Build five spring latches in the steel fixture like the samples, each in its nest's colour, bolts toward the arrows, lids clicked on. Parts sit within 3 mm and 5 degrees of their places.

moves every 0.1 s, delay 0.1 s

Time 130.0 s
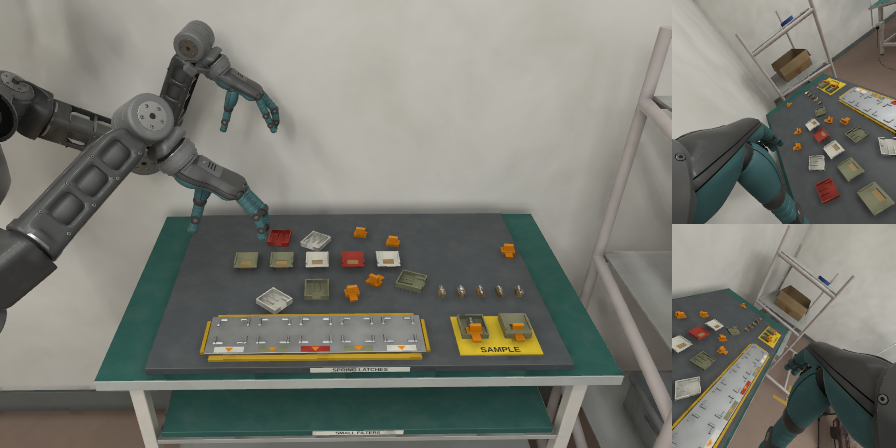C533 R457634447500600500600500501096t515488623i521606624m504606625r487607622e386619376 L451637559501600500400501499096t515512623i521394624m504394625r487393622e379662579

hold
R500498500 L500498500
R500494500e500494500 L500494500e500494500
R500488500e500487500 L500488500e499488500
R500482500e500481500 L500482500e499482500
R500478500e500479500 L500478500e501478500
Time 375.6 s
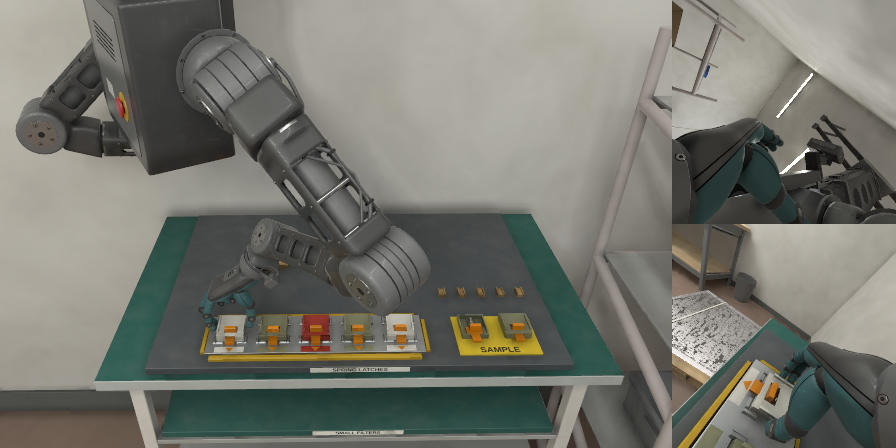C533 R449708469501600500400501499060t515509624i524584625m507584625r490542561e520626406 L443593539476411462403522509096t515512623i521394624m504394625r487393622e346625531

R500493500r500499505
R500488500
R500487500
R500491500r500500501
R500495500
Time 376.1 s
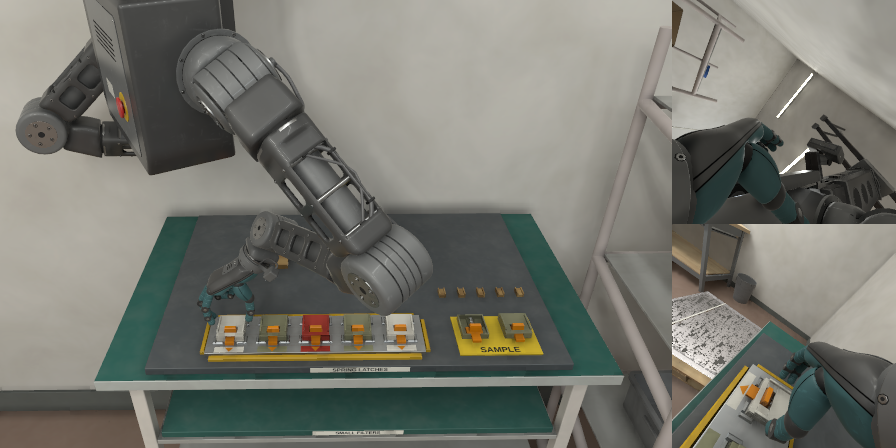C533 R449703469501600500400501499060t515509624i524584625m507584625r490540566e521625405 L443593539476411462403522509096t515512623i521394624m504394625r487393622e346625531

hold
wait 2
Rt500506500i500495500m500495500
hold
Ri500495500m500495500
Rt500504500i500495500m500495500
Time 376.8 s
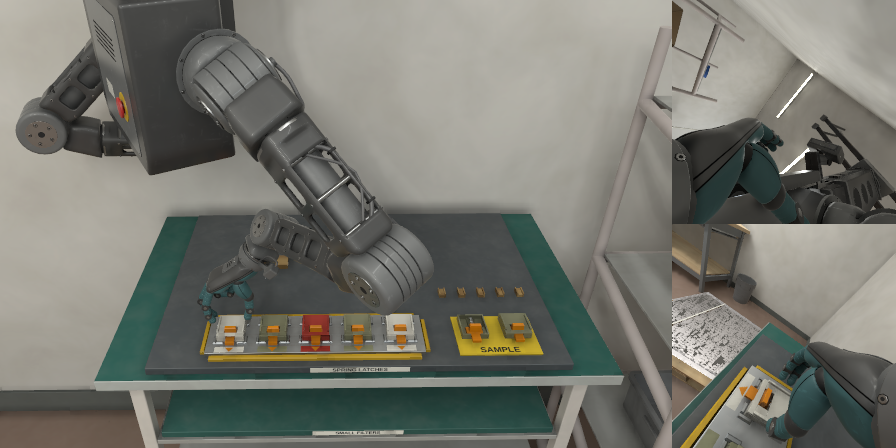C533 R449703469501600500400501499051t515514624i524580625m507580625r490540566e521625405 L443593539476411462403522509096t515512623i521394624m504394625r487393622e346625531

Rt500504500i500495500m500495500
Ri500495500m500495500
Rt500504500i500495500m500495500
Rt500504500i500495500m500495500
Rt500504500i500495500m500495500
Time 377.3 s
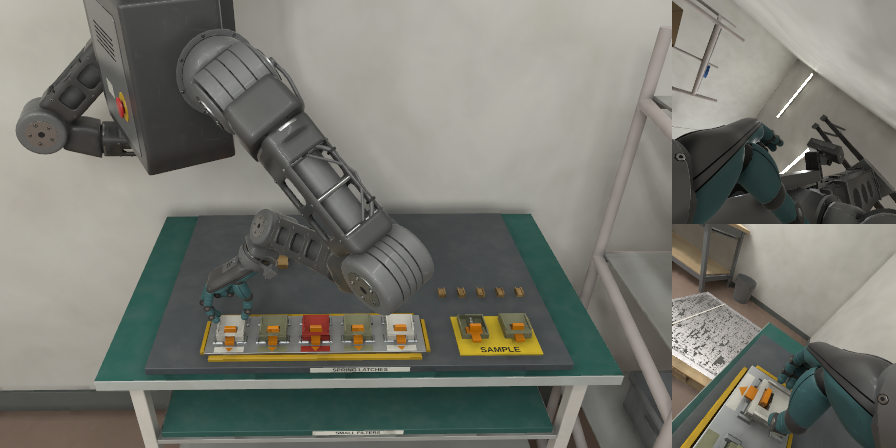C533 R449703469501600500400501499039t515519624i524573625m506573625r490540566e521625405 L443593539476411462403522509096t515512623i521394624m504394625r487393622e346625531

Rt500504500i500495500m500495500
Rt500504500i500495500m500495500
Rt500504500i500495500m500495500
Rt500504500i500495500m500495500
Rt500504500i500495500m500495500
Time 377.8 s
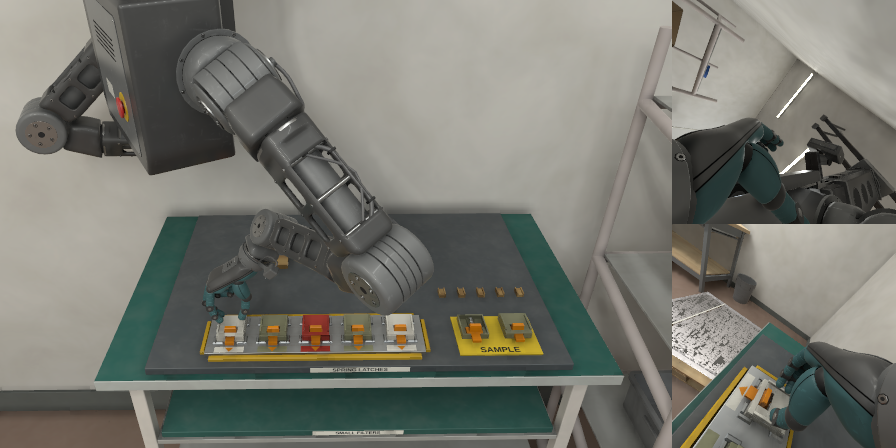C533 R449703469501600500400501499026t515524624i524565625m506565625r490540566e521625405 L443593539476411462403522509096t515512623i521394624m504394625r487393622e346625531

Rt500504500i500495500m500495500
Rt500505500i500495500m500495500
Rt500505500i500495500m500495500
Rt499505500i500495500m500495500
Rt499505500i500495500m500495500
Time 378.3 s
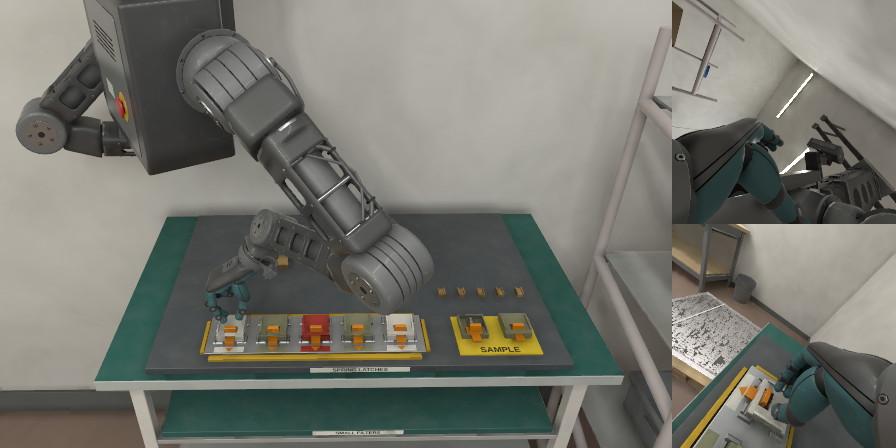C533 R449703469501600500400501499012t516531624i524558626m506558625r490540566e521625405 L443593539476411462403522509096t515512623i521394624m504394625r487393622e346625531

Rt500505500i500494500m500495500
Rt500505500i500495500m500495500
Rt500505500
R500501501t500505500
R500502501t500505500
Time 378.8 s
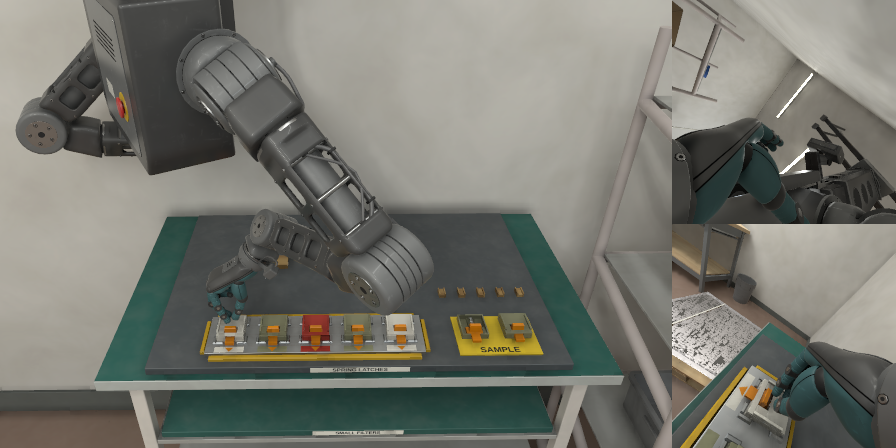C533 R449703469501600500400501499000t515538624i524551626m506551625r490540566e521625405 L443593539476411462403522509096t515512623i521394624m504394625r487393622e346625531

R500505501t500501500i499499500m500499500
R500510502501500501500t501513495i498493497m499494497r500500499
R500515503t503527488i496486494m498487493r500500497
R500516503t505534482i495483492m498484490
R500515502t503524488i496489494m498489493r500500497
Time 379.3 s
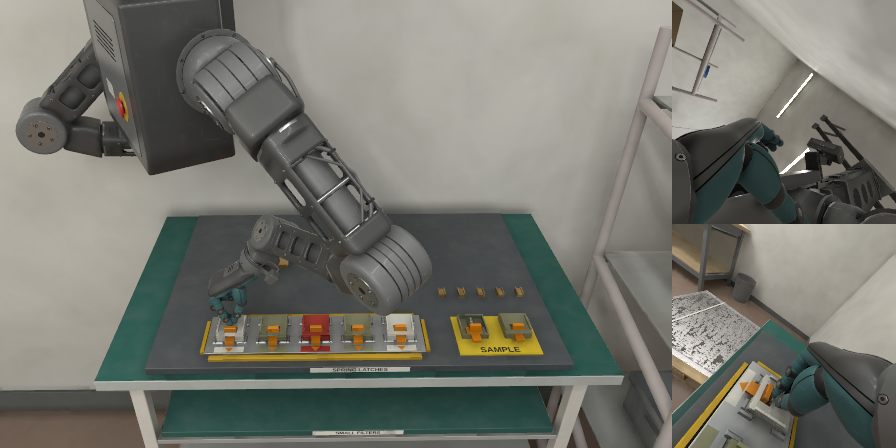C533 R449707470500600501400500499000t516543624i524548625m508548624r490541564e521626407 L443593539476411462403522509096t515512623i521394624m504394625r487393622e346625531

R500517502t503530484i495486493m497487492r500500497
R500518502t506541472i493480488m497482487
Rt507542471i494478487r500500497
R498500503500500500500m498482487r500500497
Ri494480488
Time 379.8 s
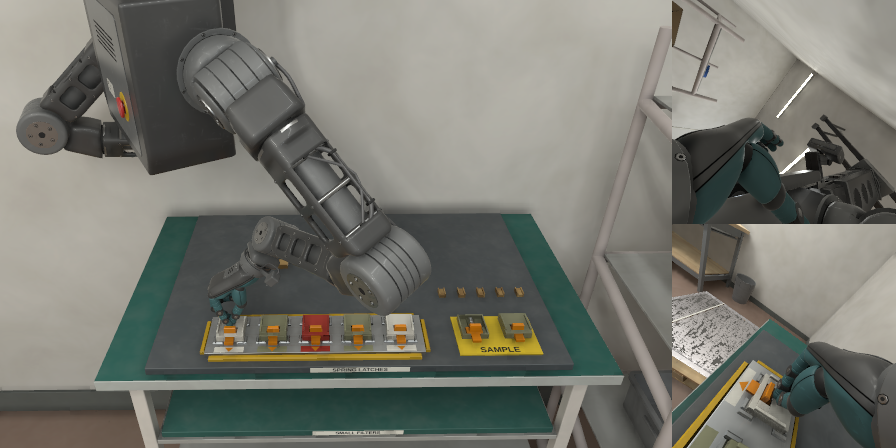C533 R448707470500600500400500499000t515545623i523547624m506546623r490541560e521627407 L443593538476411462403522509096t515512623i521394624m504394625r487393622e346625531

Rr500501497 L500499500
Ri494480489
hold
R500500499t506533481i495485492m499487491r500501499
R500497499t504526486i497488494m499490494r500501498
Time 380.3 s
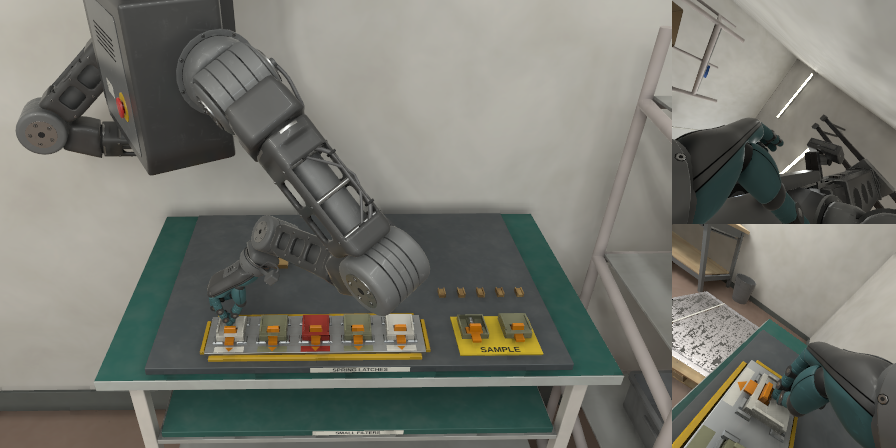C533 R448707471500600500400500499000t515545623i523547624m506546623r490542556e520627407 L443593539476411462403522509096t515512623i521394624m504394625r487393622e346625531

R500494499t503520490i498491496m499493496r500501498
R501491500t502515492i500492496m499495497r500501498
R505490501t502513493i503491496m499496498r500501498
R515494500t500502498i499498499m502501501r500501498
R527498500t499494501i499503501m502504502r499501499
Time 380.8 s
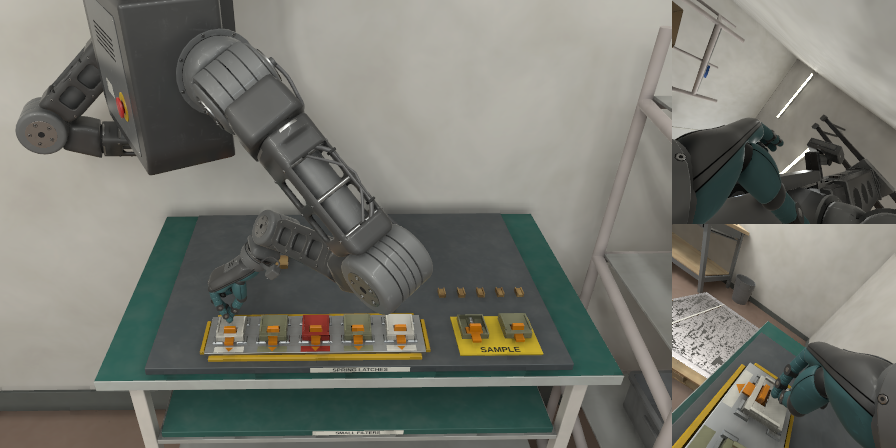C533 R451703471500600500400500499000t515548620i525549625m503546623r490543553e522624406 L443593539476411462403522509096t515512623i521394624m504394625r487393622e346625531

R539500500i500502501r500500502
R543500501t498495501r500499504
R538501501t498496501r500498505
R527503500r500498504
R514507500m499503502r500499503
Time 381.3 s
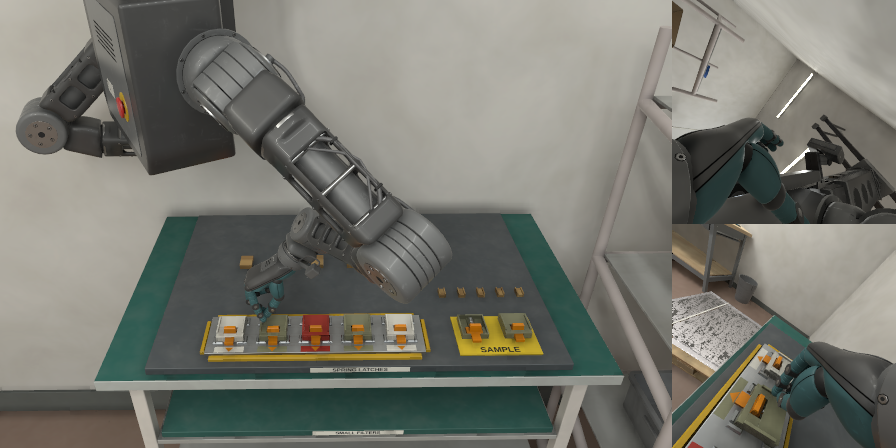C533 R470704471500600500400500499000t516545621i526551626m505548624r490542558e527617403 L443593539476411462403522509096t515512623i521394624m504394625r487393622e346625531

R504511500t498496501
R499514501
R499515500r500500501
R501515500
R502517500
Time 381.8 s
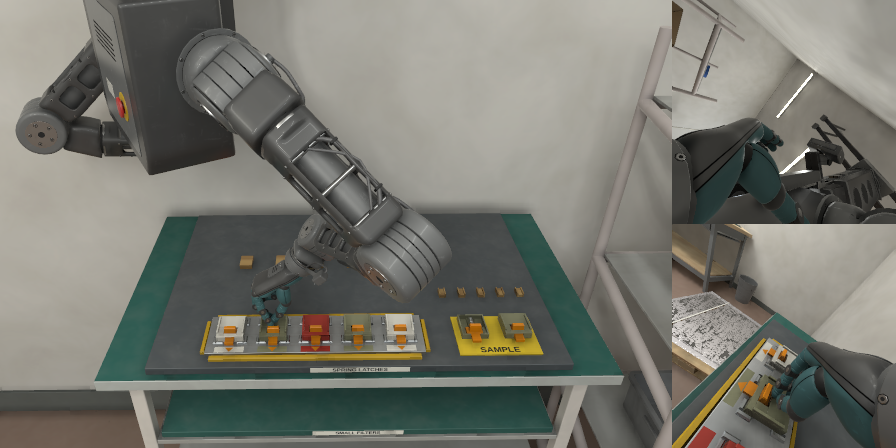C533 R470707471499600500400499499000t514542621i524548624m504548624r490541560e526618404 L443593538476411462403522509096t515512623i521394624m504394625r487393622e346625531

hold
R504517501
hold
R505513501
R505505501
R505497501
R505491500
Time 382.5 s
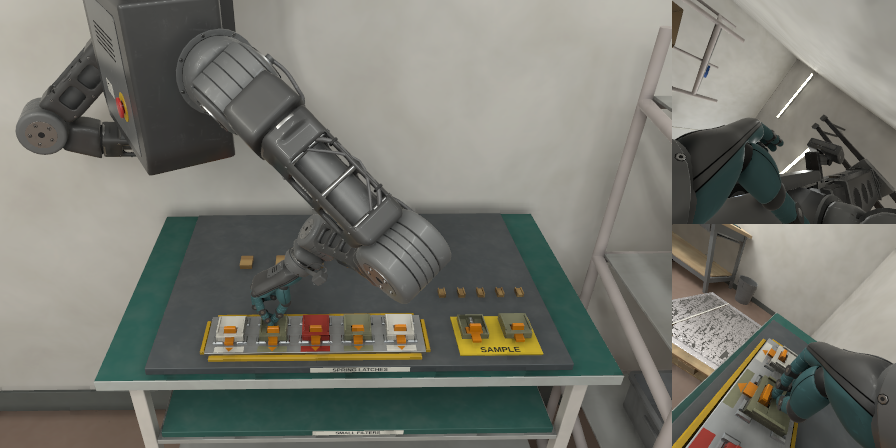C533 R471707471499600500400499499000t514542621i525550625m504549625r490541560e526618403 L443593539476411462403522509096t515512623i521394624m504394625r487393622e346625531

R508487500t499503498i499498499m500499499
R519491500t502521490i496489495m499490494
R532497501t504535478i494481490m498482487r500500499
R543500500t505532480i494483491m500484489r500501497
R542501500t502517490i496489495m500491494
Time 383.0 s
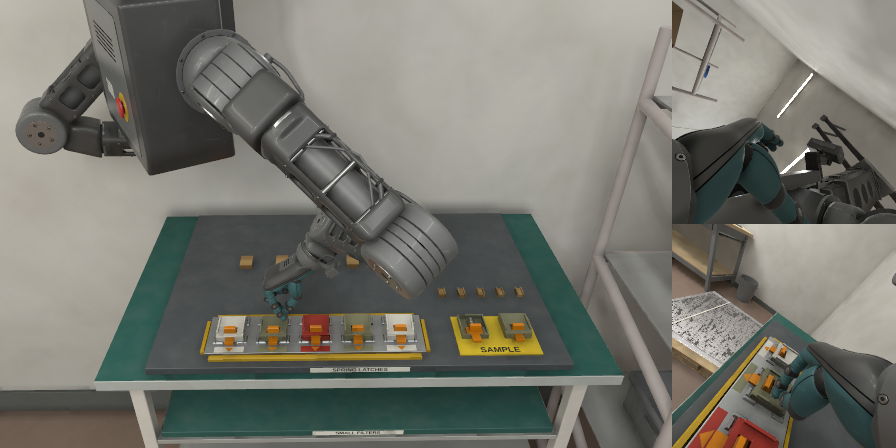C533 R481703471500600500400500499000t514554616i523547624m504546623r490541560e529612401 L443593539476411462403522509096t515512623i521394624m504394625r487393622e346625531

R532502500t499507495i499492497m498494497r500501497e506491501
R519505501t497500498i500496499m496500501r500501498
R508509501t495492501i500500501m497505504r500501498
R502513500t497487504i501505502m500508506r500501498
R499516500m500508505r500500501
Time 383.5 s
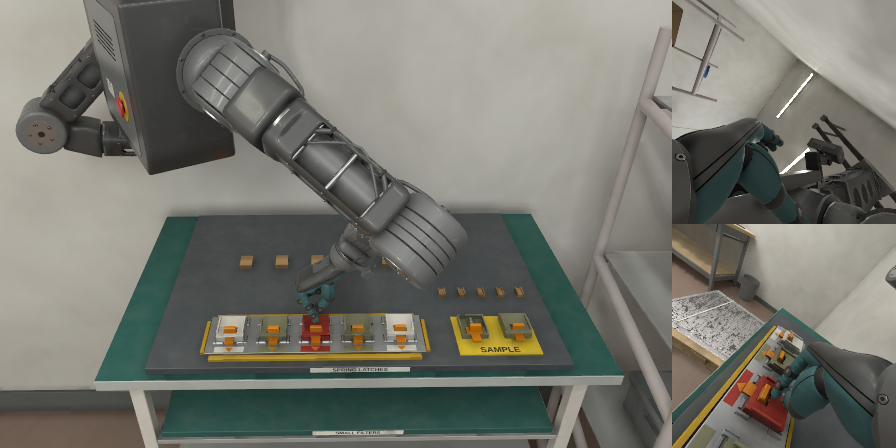C533 R493706472500600500400500499000t515552616i525548625m504544622r490543556e530611402 L443593539476411462403522509096t515512623i521394624m504394625r487393622e346625531

R500515500r500499502
R500516500t496490503i502504501r500498504
R500517500
Rr500499502
Ri503506502m499507504r500500501
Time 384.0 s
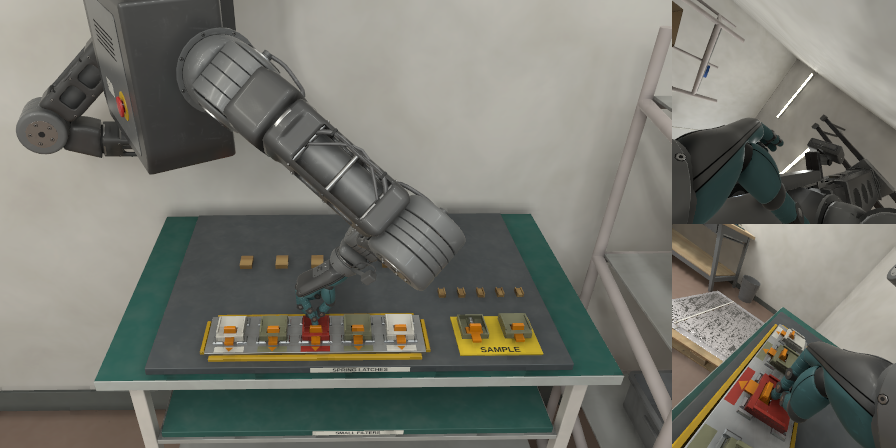C533 R493707471499600499400499499000t515549616i525546624m504544623r490541559e530612403 L443593538476411462403522509096t515512623i521394624m504394625r487393622e346625531

R501514500r500500501
R501509500t495491503i503507502
R501500499i503507502
R501492499
R500489499
R500490500
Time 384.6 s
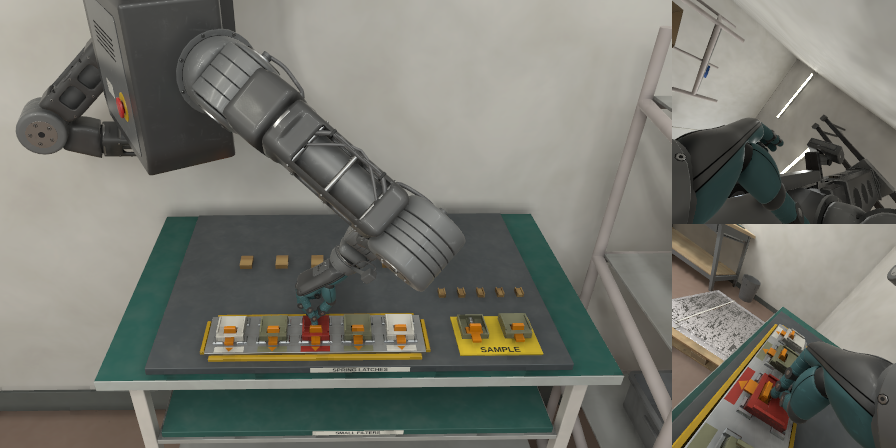C533 R493705471500600500400500499000t515549616i526548625m504544623r490542560e530611401 L443593539476411462403522509096t515512623i521394624m504394625r487393622e346625531

R500495500
hold
hold
hold
hold
Rm499507503
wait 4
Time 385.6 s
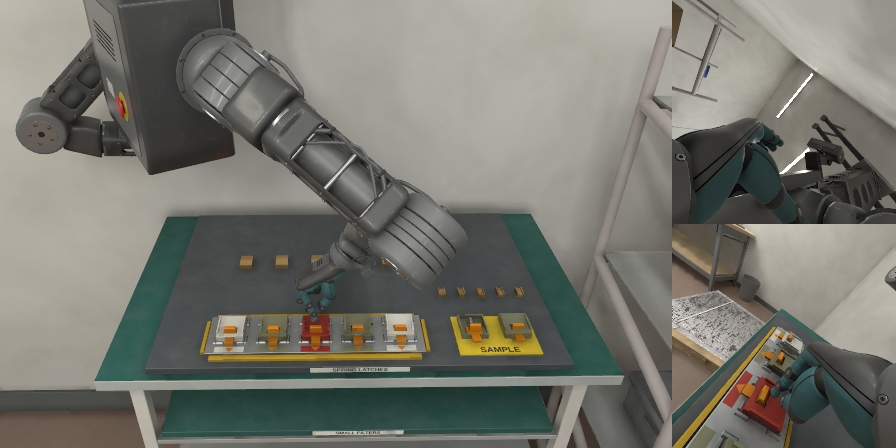C533 R493703471500600500400500499000t514548616i526549625m504547625r490542560e530610401 L443593539476411462403522509096t515512623i521394624m504394625r487393622e346625531

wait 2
R503500500m500504502
R509500501t495484504i503506502m500506503r500499506
R522500501
R534499501t495485503
R541499501t500493501i500502500m501501500
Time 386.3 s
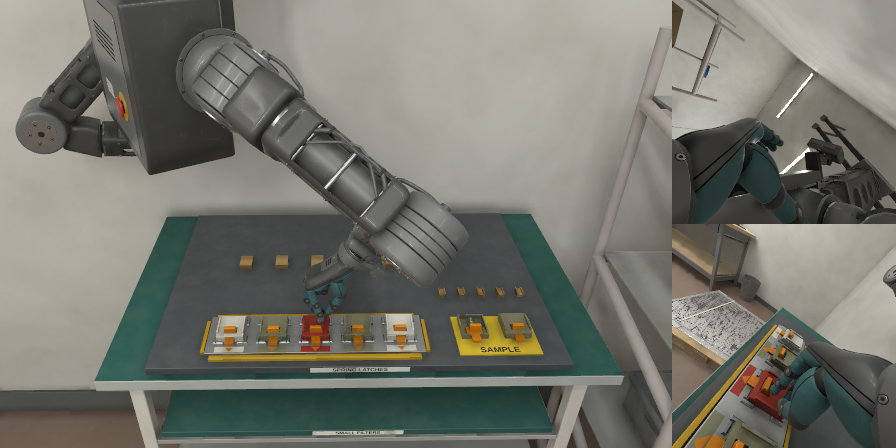C533 R501703472500600500400500499004t510534620i528553627m504553628r490540566e531609401 L443593539476411462403522509096t515512623i521394624m504394625r487393622e346625531

R540500501t502497502i499500500m501499499
R530502500i498499500
R518504500t503504500i498496499m500495497
R507509500t504523492i495487495m500486492r500500498e503501506
R501513500t507538481i493479490m499479486r500500497
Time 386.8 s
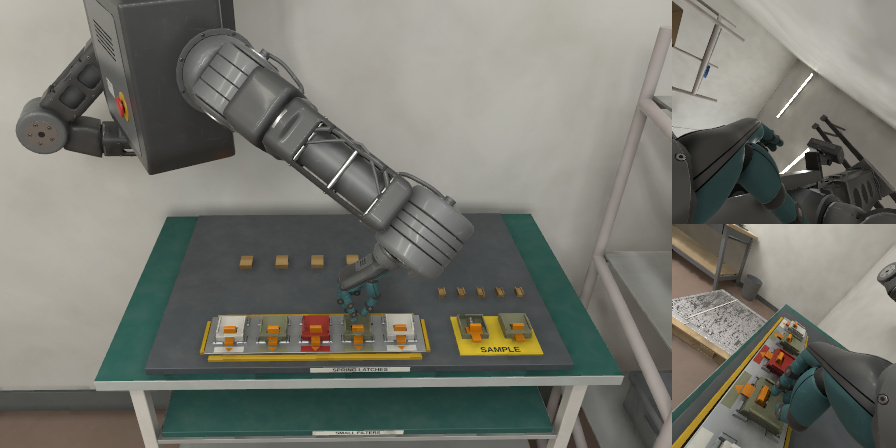C533 R515705472500600500400500499000t513536620i525547625m505547624r490541566e533608403 L443593539476411462403522509096t515512623i521394624m504394625r487393622e346625531

R499515500t506536479i493481489m498482486
R499514500t504526486i496489493m496487491r500500497
R500513501t504518491i499492495m497491494r500500497
R501514502t503510495i501496498m498495497
Rt502503498i504500501m497499500r500500497
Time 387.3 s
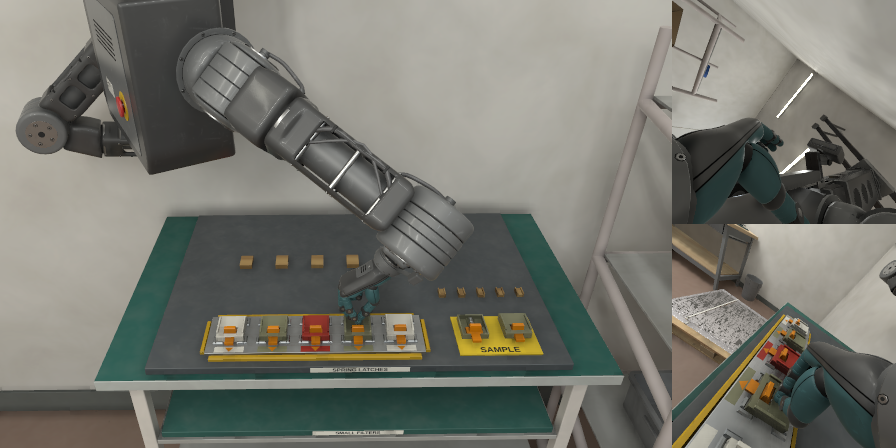C533 R515708472499600500400499498000t511539619i518542622m507545622r490541561e533609405 L443593538476411462403522509096t515512623i521394624m504394625r487393622e346625531

Rt502496501i507507504m498504503r500501497
R501512497t501489503i505510504m501506504
R501509496r500501498
R500500496i504511504r500501500
R500491495t501505498i503507502m500500501r500500501
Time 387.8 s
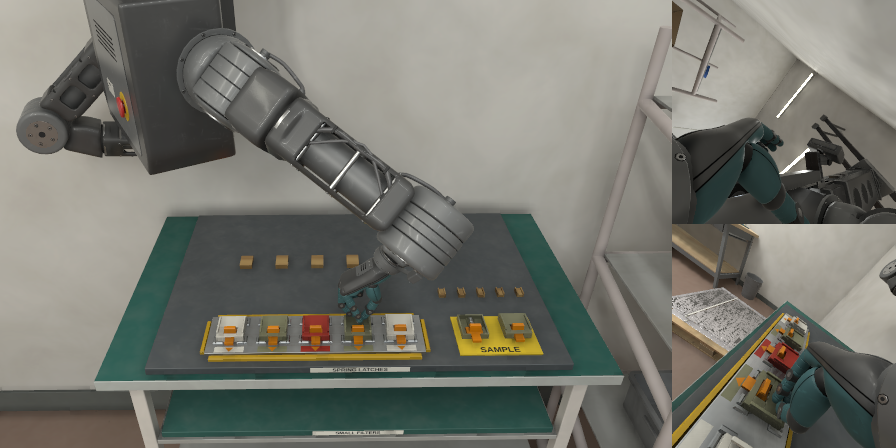C533 R515707473500600501400500498001t513530621i523545624m505548624r490542557e533609404 L443593539476411461403522509096t515512623i521394624m504394625r487393622e346625531

R503487497t503525490i499495497m500490494r500500502
R510488500t506540479i494482490m498481487r500500501
R523494501t506534481i495485491m498483488r500501499
R534498500t506530483i495488492r500501498
R541500500t506530483i496485490r500501498
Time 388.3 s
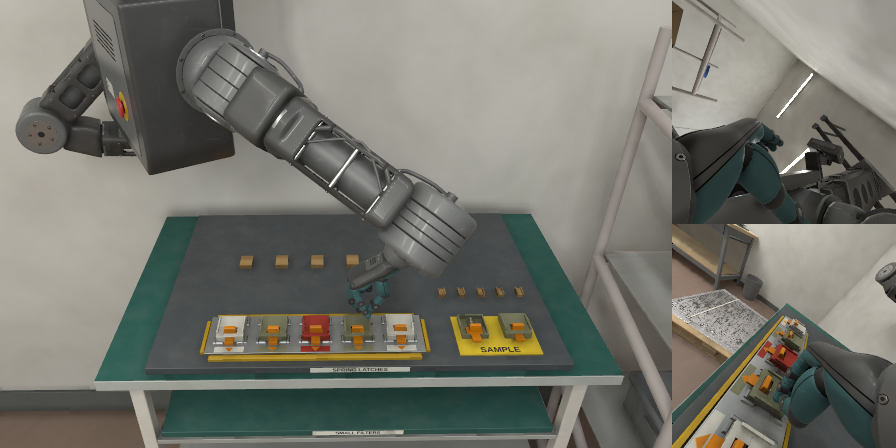C533 R523703472500600500400500499000t513543618i521544623m506546623r490543558e534607404 L443593539476411462403522509096t515512623i521394624m504394625r487393622e346625531

R541501501m497483488r500500498
R530502501t505523487i497488493m497486491r500501498
R517504500t503516492i499492496m497489494r500501498
R506509499t502508496i500496499m498493497r500501498e502502507
R501514500t501501499i500501501m497497499r500501498e501504507
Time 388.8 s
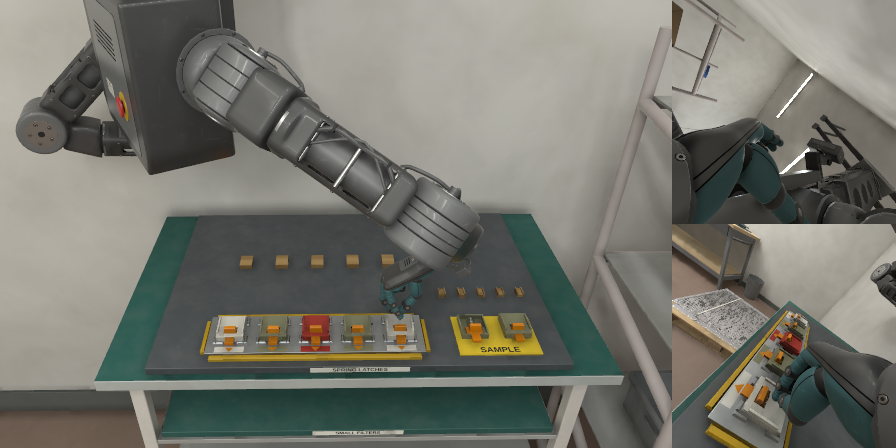C533 R537705472500600500400500499000t515544618i525544623m507548624r490544555e535608409 L443593538476411462403522509096t515512623i521394624m504394625r487393622e346625531

R500515501t499493502i500505502m497501501r500501498e500506507
R500515500t500488503i501506502m501504502r500500499
R499515500r500499502
R498516500r500498504
R498517500t502514495i499496498m500495497r500498505
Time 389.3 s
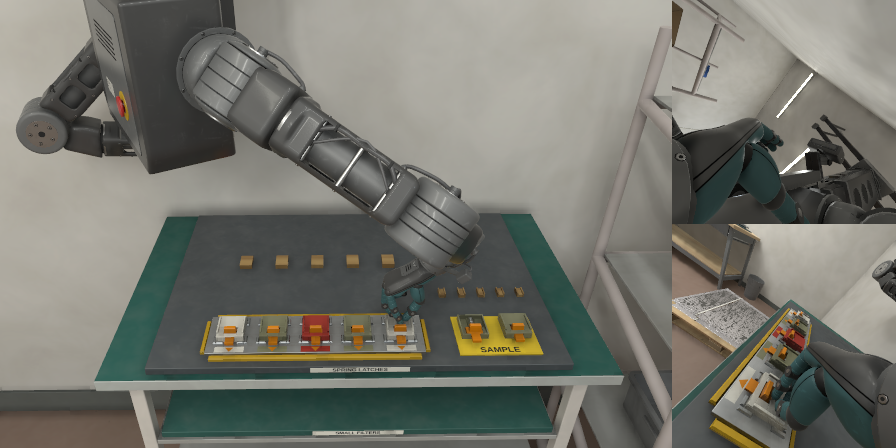C533 R537707472499600500400499499000t514533621i524546624m505548624r490543556e536609410 L443593538476411462403522509096t515512623i521394624m504394625r487393622e346625531

R498516500t504532485i496488494m499487491
R499514500t506540478i494484490m498482487r500500501
R501510502t505530483i496486492m498486490r500501498
R500501505t504523488i500489494m498490493
R500492503t503514493i500493497m498494497r500501498
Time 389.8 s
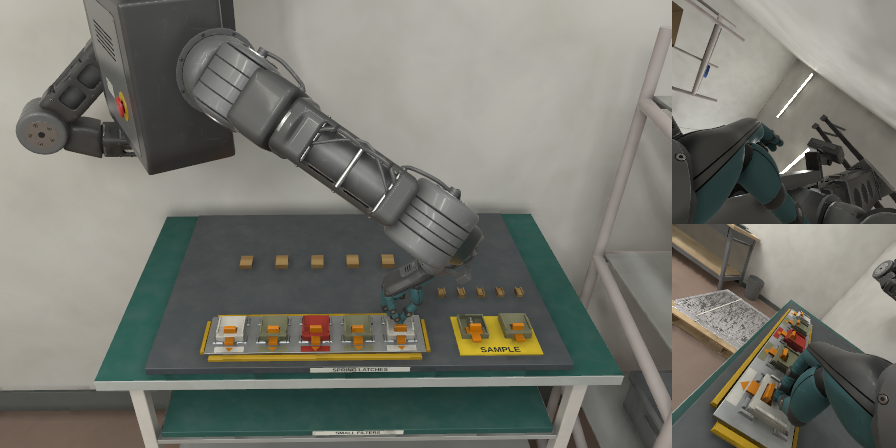C533 R537707472500600499400500499000t514542619i521546624m506546623r490543557e536609410 L443593538476411462403522509096t515512623i521394624m504394625r487393622e346625531

R499488502t501506496i502497499m498498499r500501498
R500488500t500498500i503500501m499501501r500501498
R501493499t499488503i502506502m502506503r500501498
Rt499488503m501506503r499500500
Rr500499502
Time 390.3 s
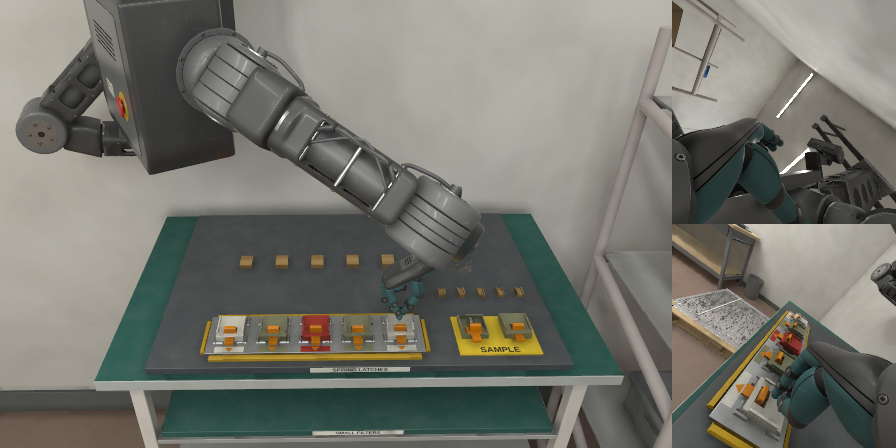C533 R537703472500600500400500499000t514535620i525550625m505550625r490544554e536607408 L443593539476411462403522509096t515512623i521394624m504394625r487393622e346625531

Rt502513495i498493497m500493496r500498504
Rt505533485i494483492m499483489
Rt506540478i493479488m498479485r500500501
Rt504527485i495485492m498486490r500501498
Rt503521489i499487493m497489493
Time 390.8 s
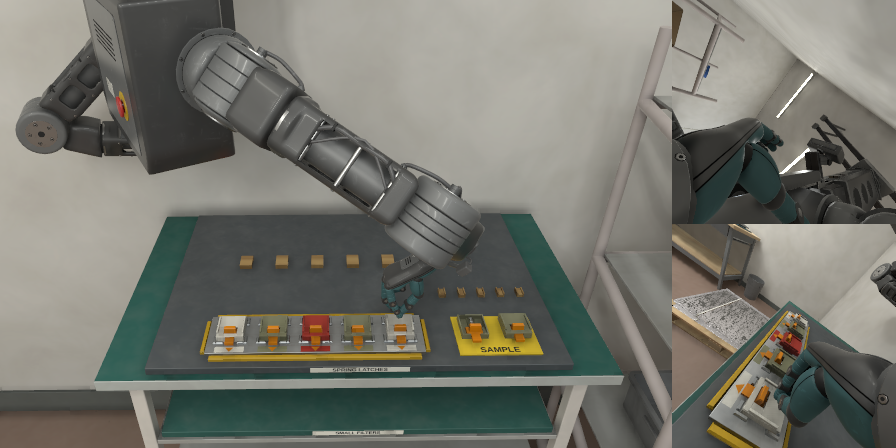C533 R537703472500600500400500499000t515544618i521547624m506546622r490543557e536607408 L443593539476411462403522509096t515512623i521394624m504394625r487393622e346625531

R500499500t501511495i501495498m498497498r500500499
R500496500t498484504i505521505m499520505r500498504
R500486500t498458505i506544504m499546506r500498508
R500475500t498453504i504543502m500545504r500500507
R501467500t500464501i501532498r500500506
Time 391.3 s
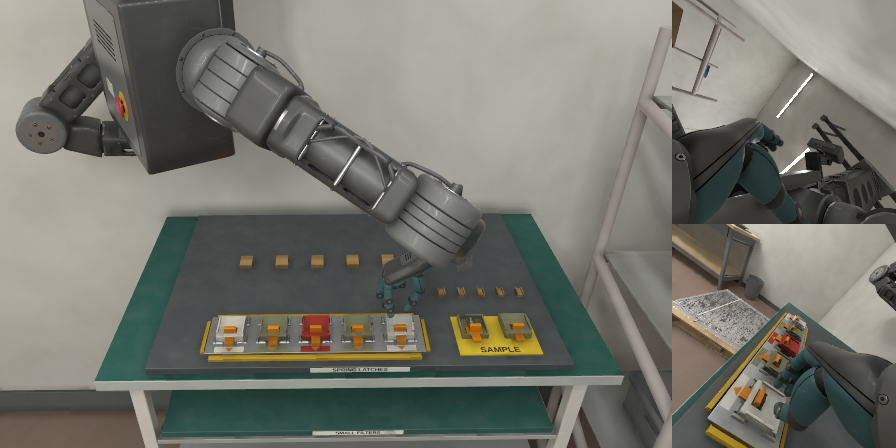C533 R537697472500600500400500499057t513511624i527584629m505583629r490541563e536604406 L443593539476411462403522509096t515512623i521394624m504394625r487393622e346625531

R500462500i498514498m500515498r500499503e502482489
R500464500m500507498e502482490
R500469499t500499500m501504498
R500480500t500500501i499502499m501500499
R500490500t501501501
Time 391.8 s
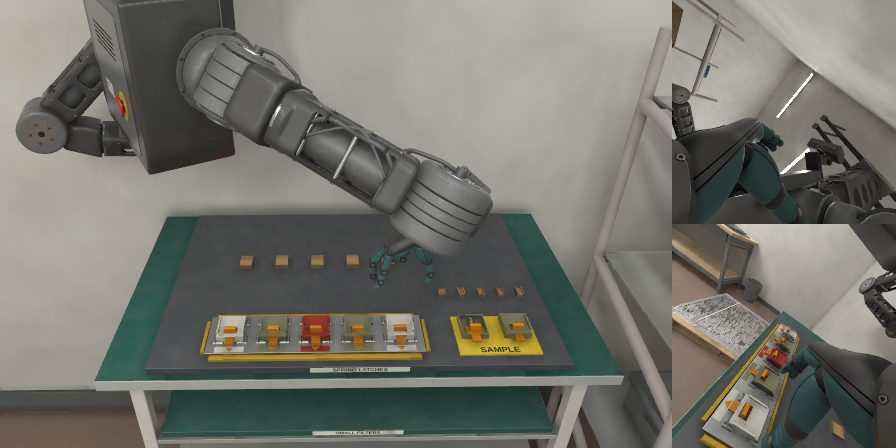C533 R537680472500600500400500499086t514496623i525597627m506597626r490540566e536597400 L443593539476411462403522509096t515512623i521394624m504394625r487393622e346625531

R500497500i499503499
hold
Rt500501500i500503498
Ri500502498m500499499
Ri500503498
Ri500503498
Ri500504498
Ri500504497
Ri500504497
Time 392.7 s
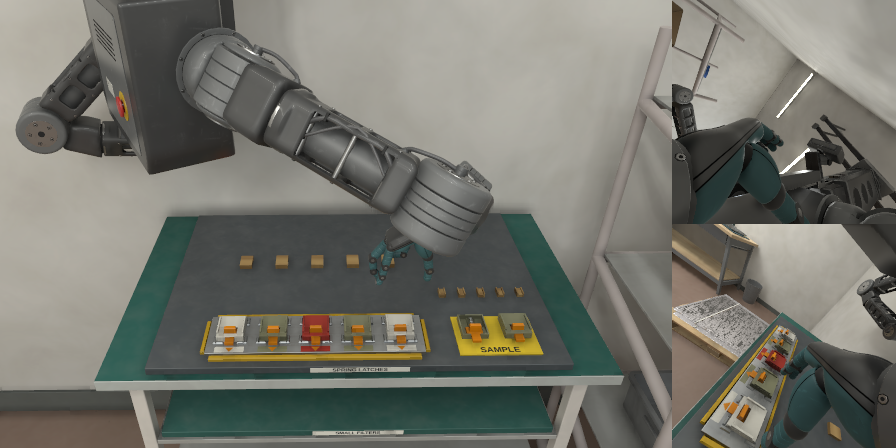C533 R537679472500600500400500499082t515497624i523594628m506596625r490540566e536597400 L443593539476411462403522509096t515512623i521394624m504394625r487393622e346625531

Ri500503498
Ri500500499
Ri500498500
hold
hold
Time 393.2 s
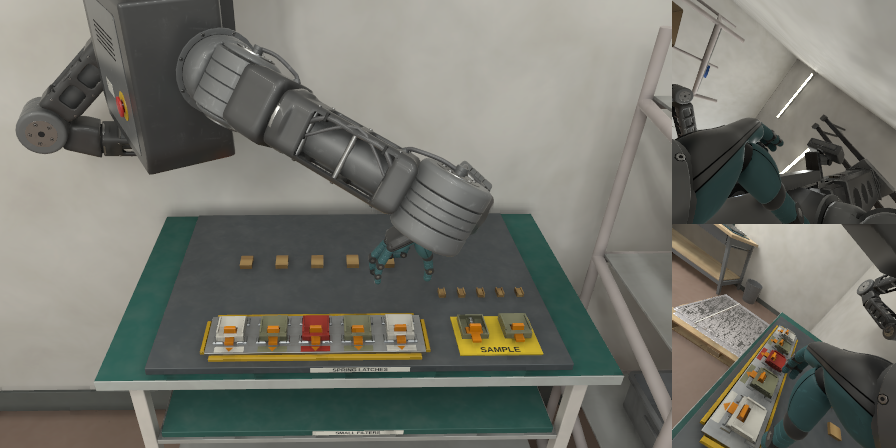C533 R537679472500600500400500499083t515497624i523596625m506596625r490540566e536597400 L443593539476411462403522509096t515512623i521394624m504394625r487393622e346625531

hold
hold
hold
hold
hold
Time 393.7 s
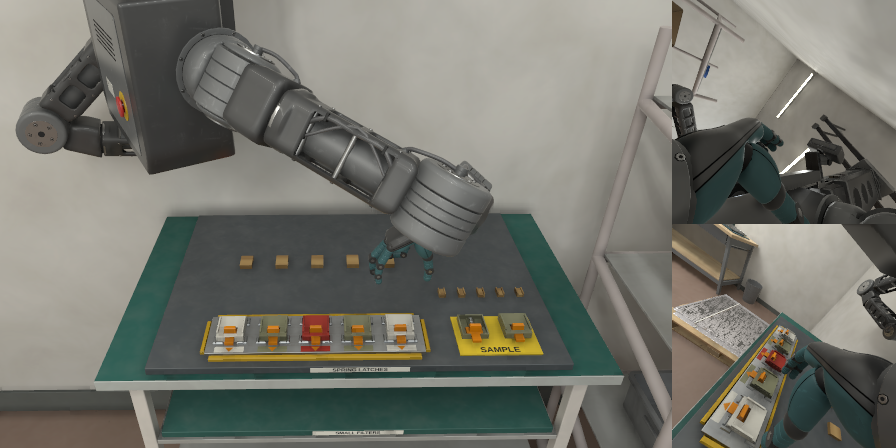C533 R537679472500600500400500499083t515497624i523596625m506596625r490540566e536597400 L443593539476411462403522509096t515512623i521394624m504394625r487393622e346625531

done
